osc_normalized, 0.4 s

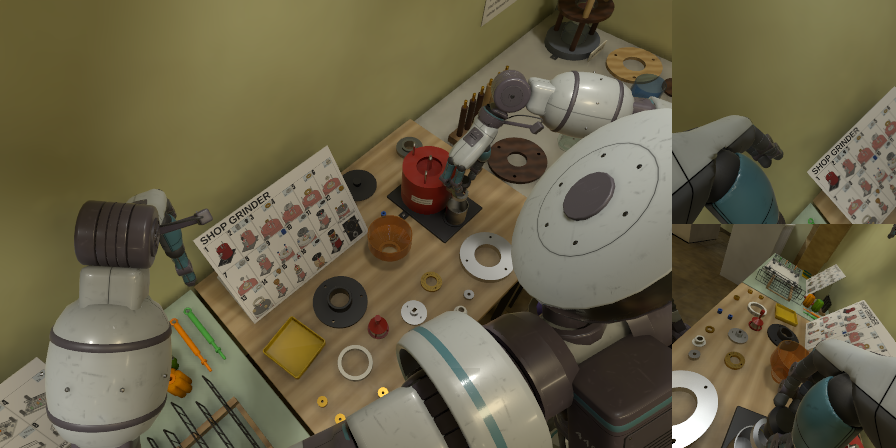R 557 -203 193, 0 -1 -100, -9 100 -1, 31, tips 22 32 153, 34 84 154, 9 83 154. L 517 480 509, 0 0 -100, -100 0 0, 119, tips 21 14 152, 30 -130 154, 6 -130 154. Base. Camera -4 361 1208, 51 -18 -85, -45 -89 -9

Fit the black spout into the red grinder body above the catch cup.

[0.011, 0.004, -0.092, 0.006, 0.039, 0.000, 0.72, 0.000, 0.000, 0.000, 0.000, 0.000, 0.000, 0.000, 0.000, 0.000, 0.000, 0.000, 0.000, 0.000, 0.000, 0.000, -1.00, 0.000, 0.000, 0.000, 0.000, 0.000, 0.000, 0.000, 0.000, 0.000, 0.000, 0.000, 0.000]
